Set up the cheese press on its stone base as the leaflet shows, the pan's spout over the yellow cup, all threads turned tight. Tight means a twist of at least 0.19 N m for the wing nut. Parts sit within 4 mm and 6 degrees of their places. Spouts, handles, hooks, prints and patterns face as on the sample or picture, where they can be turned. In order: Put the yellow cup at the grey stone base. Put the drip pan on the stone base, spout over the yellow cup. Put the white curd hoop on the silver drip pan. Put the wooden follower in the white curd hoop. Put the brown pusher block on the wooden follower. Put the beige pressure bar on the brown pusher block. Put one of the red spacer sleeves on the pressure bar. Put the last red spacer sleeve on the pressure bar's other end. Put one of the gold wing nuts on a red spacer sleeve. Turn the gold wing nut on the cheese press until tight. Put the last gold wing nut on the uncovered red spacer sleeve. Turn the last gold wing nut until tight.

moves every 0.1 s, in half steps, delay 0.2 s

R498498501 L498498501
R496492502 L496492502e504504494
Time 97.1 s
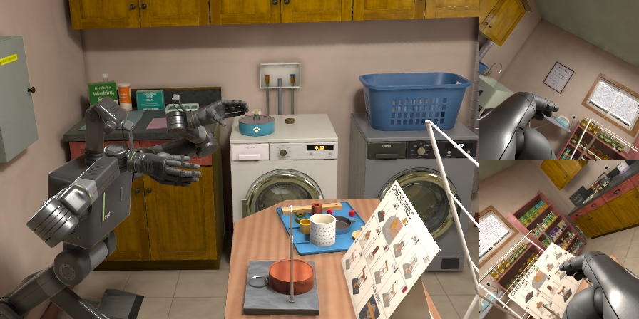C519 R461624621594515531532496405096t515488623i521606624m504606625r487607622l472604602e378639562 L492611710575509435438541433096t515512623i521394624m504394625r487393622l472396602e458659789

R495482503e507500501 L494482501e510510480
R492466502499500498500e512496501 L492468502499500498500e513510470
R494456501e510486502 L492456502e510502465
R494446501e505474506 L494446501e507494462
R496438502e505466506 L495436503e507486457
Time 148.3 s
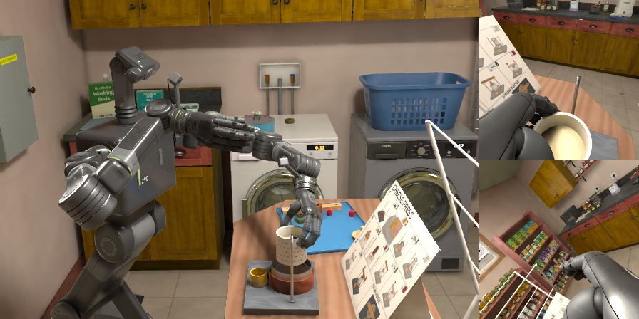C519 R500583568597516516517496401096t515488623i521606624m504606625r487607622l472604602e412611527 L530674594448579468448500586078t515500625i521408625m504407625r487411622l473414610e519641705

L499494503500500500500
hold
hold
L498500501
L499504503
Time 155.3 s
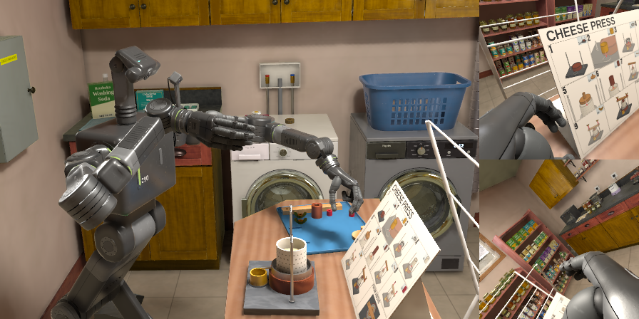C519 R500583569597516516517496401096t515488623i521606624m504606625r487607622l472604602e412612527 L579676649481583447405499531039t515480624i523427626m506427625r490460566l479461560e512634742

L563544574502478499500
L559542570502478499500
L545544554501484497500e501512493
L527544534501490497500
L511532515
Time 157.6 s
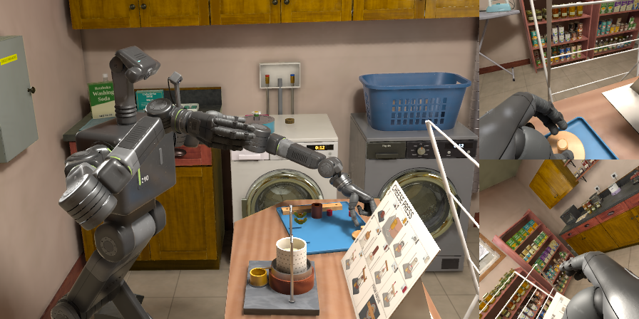C519 R500583569597516516517496401096t515488623i521606624m504606625r487607622l472604602e412611527 L598700669495584446400500509025t515473625i523434626m506432625r490460566l479461560e511642739

L497502499500500500500t500496500i500506500m500504500
Lt500495500i500506500m500504500
Lt500495500i500506500m501504500
Lt500499500m501505500
Lt500496498i500503498m500501499
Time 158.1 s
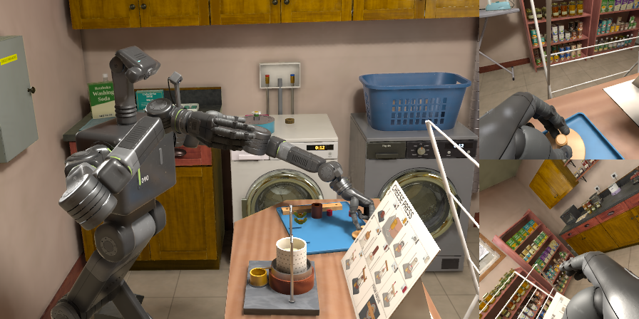C519 R500583569597516516517496401096t515488623i521606624m504606625r487607622l472604602e412611527 L598702669495584446400500509013t515467625i524442626m506438625r490460566l479461560e511643739

Lt501490496i499505497m499503498r500500498l500500498
Lt502483494i499506497m499504497r500500497l501500497
Lm500506497
Lt502487496r500500497l501499497
Li498506498m500507497r500500497
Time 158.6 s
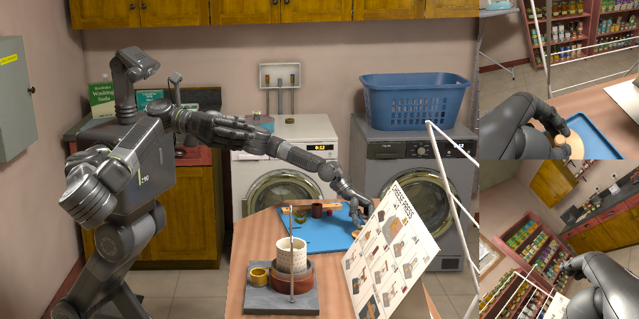C519 R500583569597516516517496401096t515488623i521606624m504606625r487607622l472604602e412611527 L598702670495584446400500509008t515465624i524445625m506438625r490460564l479461557e511643739

Ll500500498
L497492499r500500497l500500498
L499470498500502500500
L500440500500506500500r500499497l500499498
L499406498500510500500
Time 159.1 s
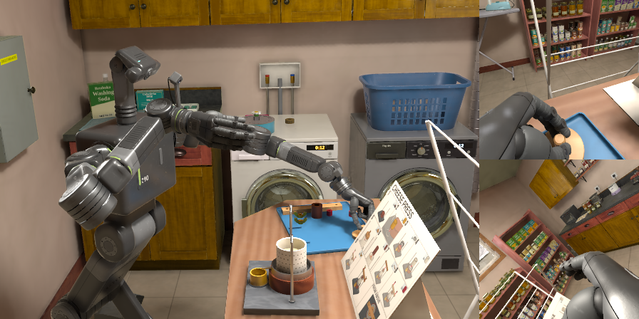C519 R500583569597516516517496401096t515488623i521606624m504606625r487607622l472604602e412612527 L597702670495584446400500509008t515465624i524445625m506438624r490460560l479460554e511643739

L494390496500514500500
L483384482500518500500t500488496i499504498r500499498l500499498e503452512
L467394462500520500500
L449412442500520500500
L435432426500518500500i500501500m500509497r499498499
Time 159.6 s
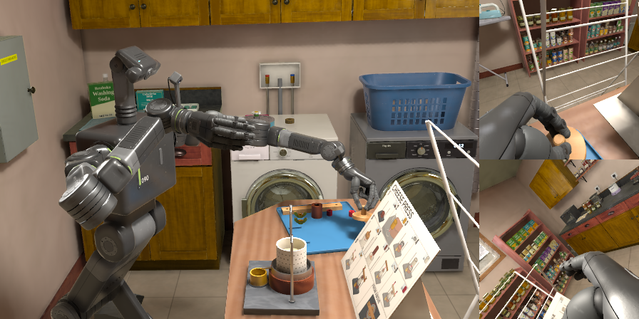C519 R500583569597516516517496401096t515488623i521606624m504606625r487607622l472604602e413612527 L596678667489584447402500520005t516463623i523448624m506438624r490459557l478459552e512633742

L426446417500518500500
L424452416500518500500
L423452414498518501500
L424454416498518501500e513480476
L423452414500518500500
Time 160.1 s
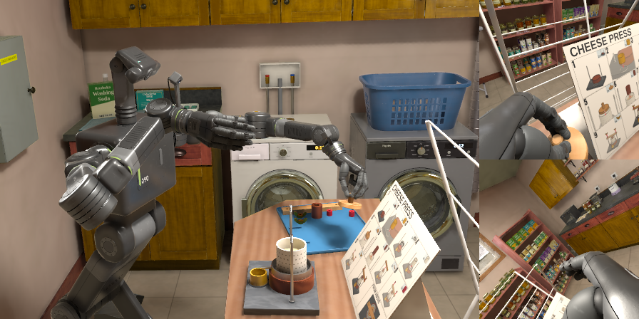C519 R500583569597516516517496401096t515488623i521606624m504606625r487607622l472604602e413612527 L579663649481584449406500535005t516463623i523448624m507438625r490457556l478458551e513629740

L423454414500518500500
L423454414500518500500t498490497m499510496
L423454414500518500500
L423452414500518500500e518478448
L423454414500518500500i500500501e517474441
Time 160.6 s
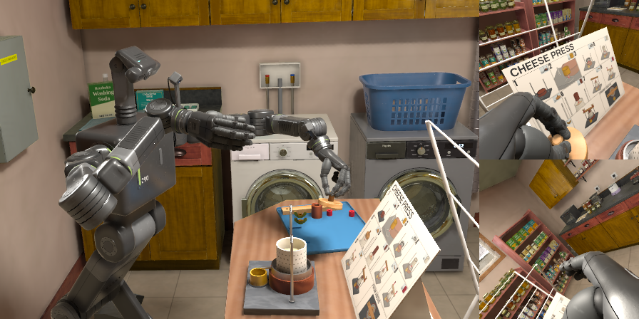C519 R500583568597516516517496401096t515488623i521606624m504606625r487607622l472604602e413612527 L560652628473584453413500549005t516463623i523448624m506438625r490457556l478458551e517624731

L423458414498518501500e515478438
L423470414498518501500e515484432
L424496416500520500500
L431528422500522500500
L448560440500520500500
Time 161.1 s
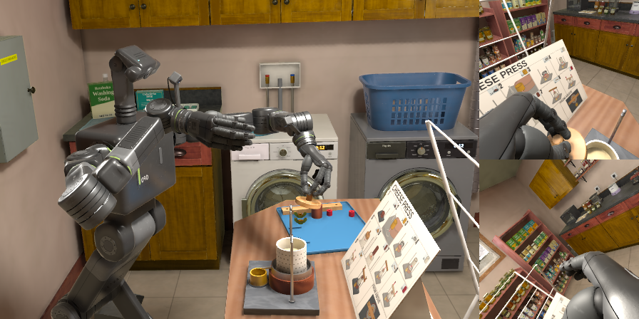C519 R500583568597516516517496401096t515488623i521606624m504606625r487607622l472604602e413612527 L541643606466584457422500562005t516463624i523448625m506438625r490457556l478458551e521620716

L465586463498518501500
L483586486498512501500
L492570497498508501500e497532499
L498538501e498514501
Lt497490497i500501499m500510495
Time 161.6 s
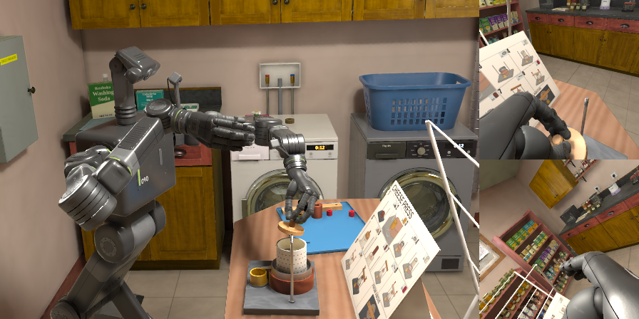C519 R500583568597516516517496401096t515488623i521606624m504606625r487607622l472604602e413612527 L530660595460584463432500573005t516463624i523448625m506438625r490457556l478458551e521630709

hold
hold
Li500499500
hold
L499498503
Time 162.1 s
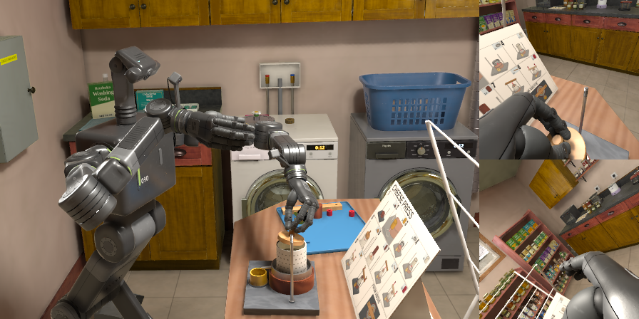C519 R500583568597515516517496401096t515488623i521606624m504606625r487607622l472604602e412612527 L530664595459583463432500574005t515463624i523448624m506438625r490457556l478458551e521630709

L500498504t499490496i499504498m499509496
L501498506
L500498504
Li500501500m500510496
hold
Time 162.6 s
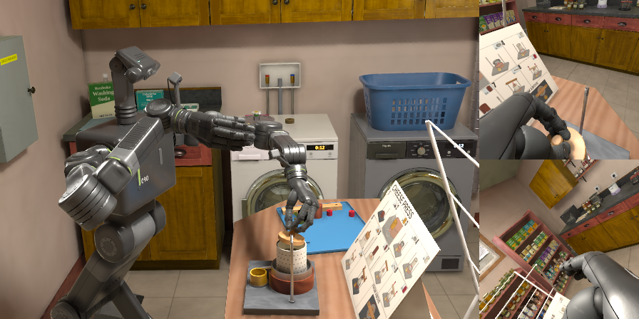C519 R500583568597516516517496401096t515488623i521606624m504606625r487607622l472604602e412612527 L531664595459584463432500574004t515463624i523450623m505438625r490457556l478458551e521630709

hold
L496498500504500489500
L490498498507500481500
L487496495509500476500
L488496497509500476500
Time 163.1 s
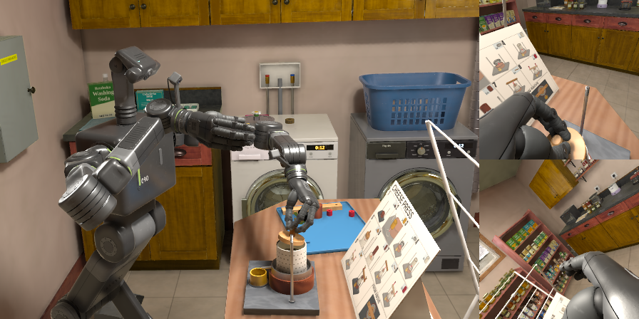C519 R500583568597516516517496401096t515488623i521606624m504606625r487607622l472604602e412612527 L531664595463586464432501574004t515463623i523450624m506438625r490457556l478458551e521629709

L488496497510500478500
L490498498507500481500
L493498499504500489500
L498498501502500495500
hold
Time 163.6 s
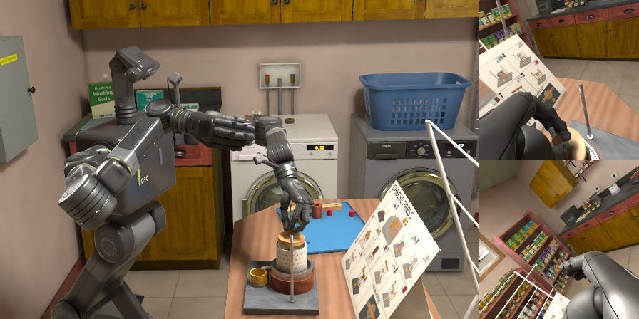C519 R500583568598515516517496401096t515488623i521606624m504606625r487607622l472604602e412612527 L529664594479593470433508574004t515463623i523450624m506438625r490457556l478458551e521626706

hold
hold
L497500503
L498504505
L498510505498500501500
L499510503
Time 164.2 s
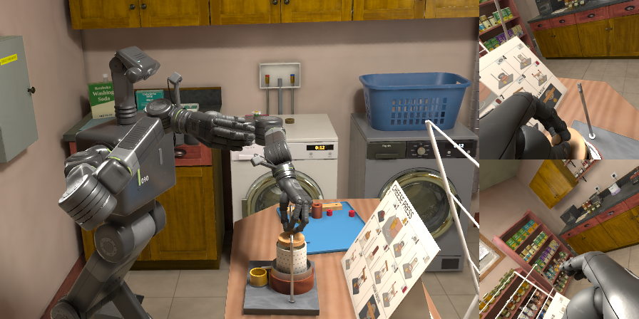C519 R500583568597516516517496401096t515488623i521606624m504606625r487607622l472604602e412612527 L529665594480594471433509574004t515463623i523450624m506438625r490457556l478458551e521626706

L499510503
L499510503
L499510503
L498510501
L498510501
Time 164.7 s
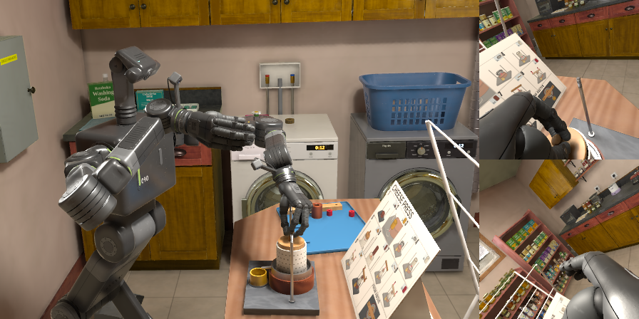C519 R500583568597516516517496401096t515488623i521606624m504606625r487607622l472604602e412612527 L529668594480593470433509574004t515463623i523450624m506438625r490457556l478458551e521628706

L496510502
L499510503
L499510503t498491497m500511495
L499510503
L499508503
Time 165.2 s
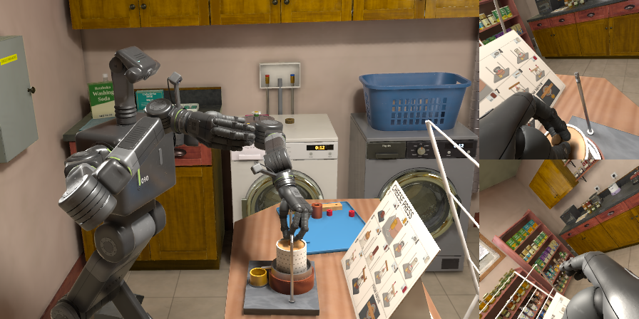C519 R500583568597515516517496401096t515488623i521606624m504606625r487607622l472604602e412612527 L529671594480593470433509574004t515463623i523450624m506438625r490457556l478458551e521630706

L499510503
L499510503
L498510501
L498510501
L499508503
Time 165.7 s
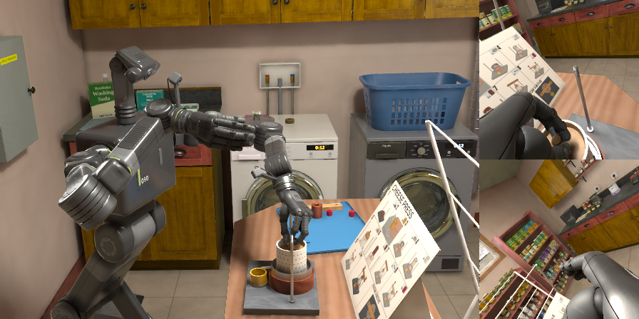C519 R500583568597516516517496401096t515488623i521606624m504606625r487607622l472604602e412612527 L529674594480593470433509574004t515463624i523450623m506438625r490457556l478458551e521631706

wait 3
Lt499493498i500499500m500508496
Lt499498499i500499500m500503499
Lt500501500m500499500
Lt500501500i500499500m500499500
Lt500502500i500498500m500498500
Lt500502500i500497500m500498500
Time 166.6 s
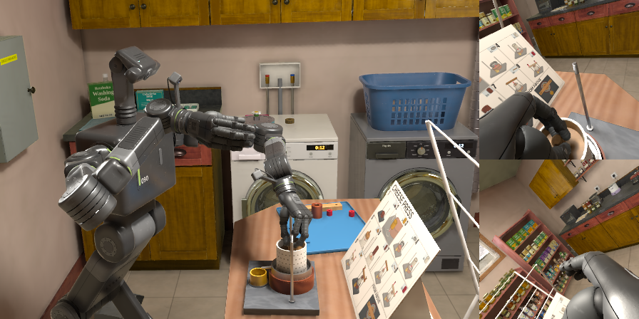C519 R500583568597516516517496401096t515488623i521606624m504606625r487607622l472604602e412612527 L529675594480593470433509574008t515465624i523449623m506437625r490457556l478458551e521632706

L498498501t500506500i501492501m500494500r500501501l500501501
Lt500511500i501483501m500489500r500501502
Lt500511500i501484501m500491500r500502506l501502505
Li500488501m500496500r500501504l501501504
Lm500501501r500503505l501502504
Lt500501501r500502503l501501503
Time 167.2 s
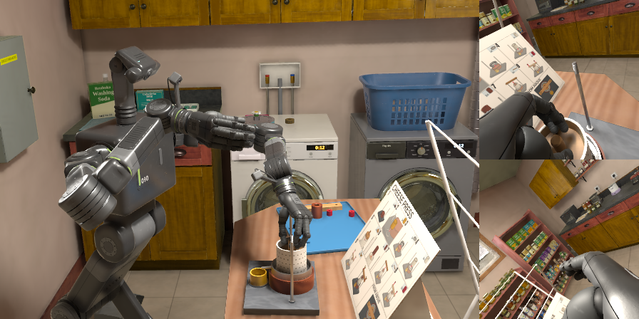C519 R500583568597516516517496401096t515488623i521606624m504606625r487607622l472604602e413612527 L529675594480593470433509574033t515476624i524432625m506426625r490459559l478460554e521632706

L499494503i500499500m500501500r500501503
L497474503e502484499
L497452503r500500502l500500502e503468503
L499430503497492499500r500500502
L497418503496482500500
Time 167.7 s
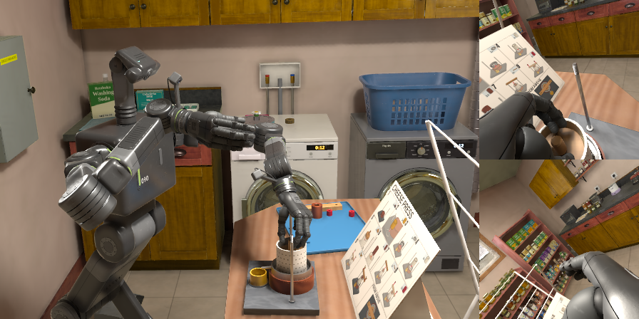C519 R500583568597516516517496401096t515488623i521606624m504606625r487607622l472604602e412612527 L529672594480593470433509574035t515478625i524428625m506428625r490461564l479461558e521629707

L496400502494474501500r500499501
L495392504495470503500
L499392512495466503500e499446498
L502402523492462502500e497446503
L509428542492462502500
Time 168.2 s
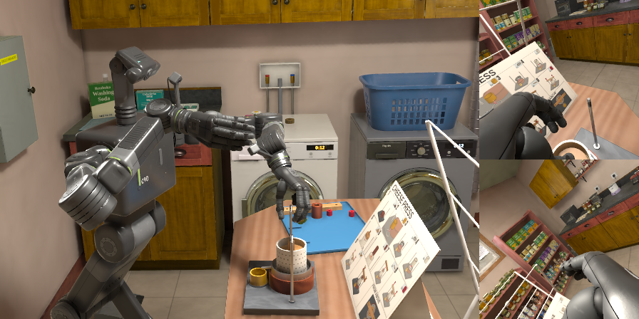C519 R500583568598515516517496401096t515488623i521606624m504606625r487607622l472604602e413612527 L529650595485592463421511560035t515478625i524428625m506428625r490460566l479461559e521618706

L513458562492462502500
L519494584493462503500
L525520597492464502500
L526538605494466501500e488522583
L525544603495466503500e483520583
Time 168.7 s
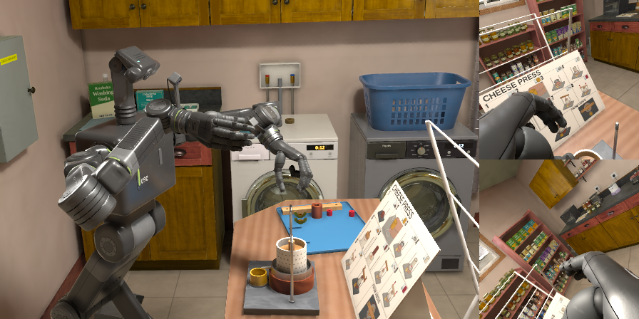C519 R500583568597515516517496401096t515488623i521606624m504606625r487607622l472604602e412612527 L532638608498589454405513529035t515478625i524428625m506428625r490460566l479461559e520615718

L525546601495468503500
L525548601495468503500
L525548601494468501500
L525546603494466501500
L525546601494466501500e463518572
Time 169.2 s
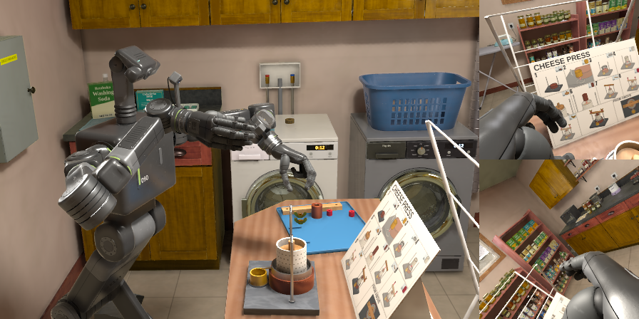C519 R500583568597516516517496401096t515488623i521606624m504606625r487607622l472604602e412611527 L540650633511586450401512500035t515478625i524428625m506428625r490460566l479461559e514622738

L525546601495466503500
L524546599495468503500
L524544599495468503500
L525546601494468501500
L526546598494468501500
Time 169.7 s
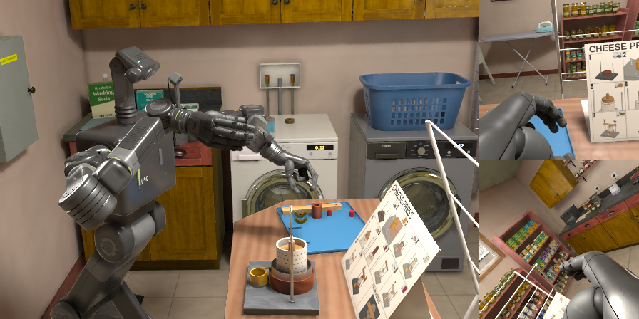C519 R500582569597516516517496401096t515488623i521606624m504606625r487607622l472604602e413612527 L547662659524583450405510471035t515478625i524428625m506428625r490460566l479461559e504627756

L526548598495468503500
L526546598495466503500
L526546600494466501500
L526546598494466501500
L526546598494468501500
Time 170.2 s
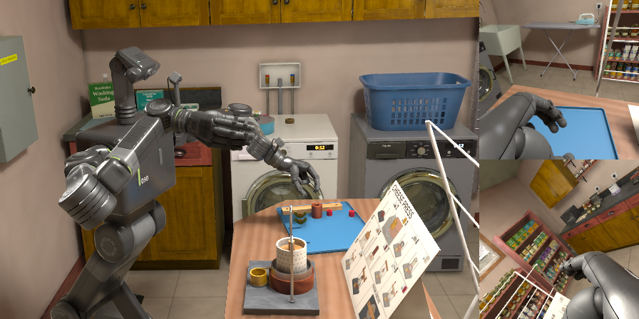C519 R500582569597516516517496401096t515488623i521606624m504606625r487607622l472604602e413612527 L555674684536581454417506445035t515478625i524428625m506428625r490460566l479461559e492628768

L526546598495468503500
L525544592495468503500
L522542585494470501500
L517544565496478500500
L509542538498486501500
